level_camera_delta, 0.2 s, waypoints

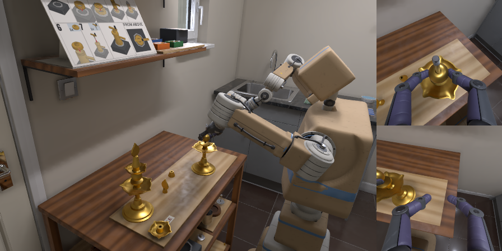R 244 522 1283, -66 71 25, 35 0 94, 33, tips 0 -25 146, 0 24 146. L 113 555 1127, -32 75 57, 87 0 49, 31, tips 0 23 145, 0 -25 146. Base. Camera 1550, 2 40 92, 100 -4 0

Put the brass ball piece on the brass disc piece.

R500500500t500500499i500500500 L500509499500500500485t500467484i500548471 B500500500
